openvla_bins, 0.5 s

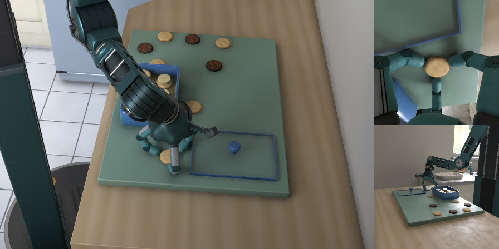R -40 77 1186, -4 69 72, -74 46 -49, 47, tips 0 -32 136, 28 16 136, -28 16 136. Base. Camera 1829, 4 -70 -72

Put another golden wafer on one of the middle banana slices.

128 128 128 128 128 128 61 128 134 128 123 125 128 133 125 128 128 128 128
